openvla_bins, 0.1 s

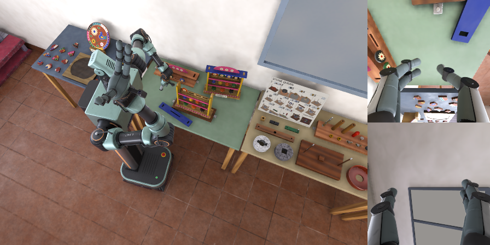R -175 -119 582, 12 -9 -99, 37 -92 13, 126, tips 0 -75 146, 12 74 147, -12 74 147. L -167 -298 1998, -18 29 94, -50 79 -35, 32, tips 0 25 146, 12 -24 147, -12 -24 146. Base. Camera 2553, -3 -44 -90

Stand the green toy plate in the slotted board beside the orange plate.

128 128 128 128 128 128 255 128 128 128 128 128 128 128 128 128 128 114 141 126 130 125 64 128 128 128 128 128 128 128 128 128 128 128 128
